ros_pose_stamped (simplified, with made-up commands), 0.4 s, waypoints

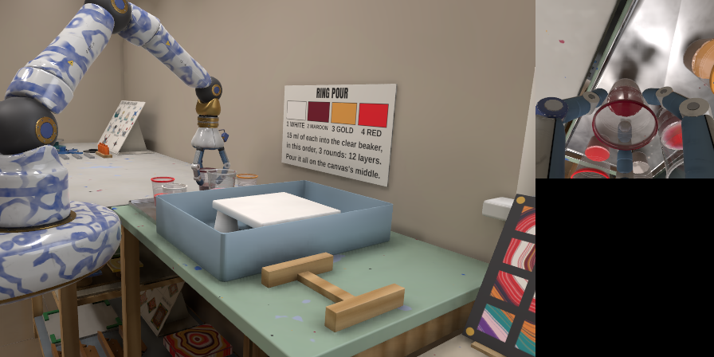R 522 201 65, -1 1 -100, 0 -100 -1, 45, tips 0 -31 146, 27 16 146, -26 15 146. Base. Camera 5 -863 290, 56 81 -18, 83 -56 4
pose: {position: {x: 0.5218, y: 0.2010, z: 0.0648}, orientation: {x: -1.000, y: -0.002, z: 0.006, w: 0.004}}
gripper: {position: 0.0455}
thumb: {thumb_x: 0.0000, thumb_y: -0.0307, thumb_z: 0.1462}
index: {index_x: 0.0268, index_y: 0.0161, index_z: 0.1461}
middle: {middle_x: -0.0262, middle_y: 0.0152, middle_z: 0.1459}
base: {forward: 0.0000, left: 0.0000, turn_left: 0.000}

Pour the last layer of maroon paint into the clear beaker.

pose: {position: {x: 0.5198, y: 0.1892, z: 0.1099}, orientation: {x: -0.996, y: -0.001, z: 0.003, w: 0.094}}
gripper: {position: 0.0305}
thumb: {thumb_x: 0.0000, thumb_y: -0.0225, thumb_z: 0.1439}
index: {index_x: 0.0163, index_y: 0.0093, index_z: 0.1426}
middle: {middle_x: -0.0173, middle_y: 0.0100, middle_z: 0.1430}
base: {forward: 0.0002, left: 0.0000, turn_left: 0.000}
